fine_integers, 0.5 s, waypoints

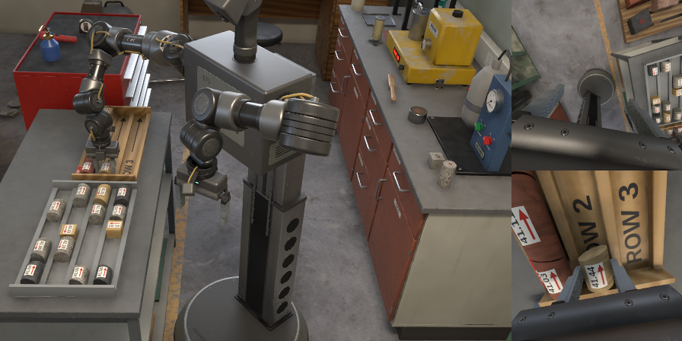R 273 -496 860, 0 0 -100, -77 64 0, 47. L 385 246 1242, 0 0 -100, 34 -94 0, 110. Base. Camera 978 1039 2128, -55 -57 -61, -75 66 5
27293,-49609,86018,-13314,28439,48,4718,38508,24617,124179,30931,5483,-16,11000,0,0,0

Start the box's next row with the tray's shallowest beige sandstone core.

27287,-49554,85660,-13431,28369,1,5919,38477,24653,124178,30929,5483,-16,11000,1,-4,0
